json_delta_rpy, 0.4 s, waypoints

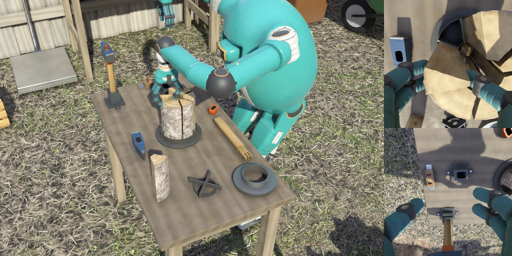R 326 -259 1076, 0 1 -100, 0 100 1, 63, tips 0 -40 146, 12 39 146, -12 39 146. L 448 55 907, 2 -2 -100, -100 9 -2, 42, tips 0 29 145, 12 -31 146, -12 -30 146. Base. Camera 904 1344 1879, -31 -71 -63, -91 40 -1

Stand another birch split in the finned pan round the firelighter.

{"right": {"position": {"x": -0.1, "y": 0.0, "z": 0.0}, "thumb": {"thumb_x": 0.0, "thumb_y": -0.8, "thumb_z": 0.0}, "index": {"index_x": 0.0, "index_y": 0.4, "index_z": 0.0}, "middle": {"middle_x": 0.0, "middle_y": 0.4, "middle_z": 0.0}}, "left": {"position": {"x": -0.2, "y": 0.4, "z": -15.4}, "grip": 0.22, "thumb": {"thumb_x": 0.0, "thumb_y": -34.1, "thumb_z": -14.0}, "index": {"index_x": 0.0, "index_y": 30.0, "index_z": -10.0}, "middle": {"middle_x": 0.0, "middle_y": 29.0, "middle_z": -9.9}}, "base": {"forward": 0.0, "left": -0.1, "turn_left": 0.0}}
